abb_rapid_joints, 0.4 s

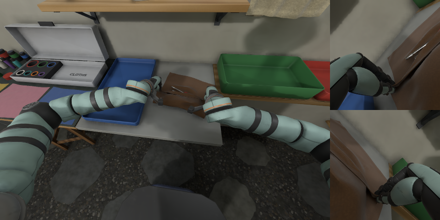R joints 67 45 -60 118 45 -111 120, 573 -109 25, 34 -4 -94, 93 -11 34, 0, tips 11 37 105, 18 40 105, 2 40 104. L joints 66 53 -57 112 39 -76 91, 611 117 23, 33 -6 -94, -93 17 -34, 0, tips 12 -35 105, 18 -41 105, 3 -41 106. Torso joints 141. Base. Head 9 41. Camera 213 13 454, 54 11 -83, 14 -99 -4
T_ROB_R: MoveAbsJ [66.6,45.5,-60.5,117.8,44.8,-110.8,120.0], vmax, fine, tool0;
T_ROB_R: g_MoveTo 0.0;
T_ROB_R: Set_thumb [11.1,36.9,104.7];
T_ROB_R: Set_index [18.3,40.3,104.9];
T_ROB_R: Set_middle [1.9,40.0,104.3];
T_ROB_L: MoveAbsJ [65.5,52.8,-57.3,111.7,38.7,-76.0,90.9], vmax, fine, tool0;
T_ROB_L: g_MoveTo 0.0;
T_ROB_L: Set_thumb [12.2,-34.7,105.4];
T_ROB_L: Set_index [17.8,-40.9,105.1];
T_ROB_L: Set_middle [2.7,-41.2,105.7];
Set_torso [140.5];
Set_base [0.0,0.0,0.0];
Set_head [8.5,41.2];

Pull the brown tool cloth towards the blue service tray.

T_ROB_R: MoveAbsJ [67.5,45.8,-58.6,118.3,49.0,-112.3,119.4], vmax, fine, tool0;
T_ROB_R: g_MoveTo 0.3;
T_ROB_R: Set_thumb [16.6,68.0,88.7];
T_ROB_R: Set_index [15.2,21.6,95.2];
T_ROB_R: Set_middle [4.4,32.0,99.8];
T_ROB_L: MoveAbsJ [67.8,53.5,-57.6,112.4,43.0,-78.5,91.6], vmax, fine, tool0;
T_ROB_L: Set_thumb [17.0,-67.7,88.1];
T_ROB_L: Set_index [15.3,-21.4,94.5];
T_ROB_L: Set_middle [4.3,-30.0,99.5];
Set_base [-0.1,0.0,0.0];
Set_head [8.4,41.2];
